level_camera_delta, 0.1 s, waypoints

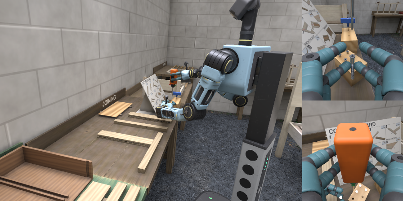R 179 271 1432, -77 28 57, 59 -1 81, 34, tips 18 -25 130, 19 26 131, -19 26 131, -19 -24 130. L 162 473 1391, 35 8 93, 93 0 -36, 19, tips 18 18 131, 19 -18 131, -19 -10 130, -19 10 129. Base. Camera 1376, 1 31 95, 100 -4 0

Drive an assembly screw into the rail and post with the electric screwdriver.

R500500500500499499486t500537480i500445453m500445453r500553457 L500500500499500499499t500501499i500500500m500503499r500497499 B500500500
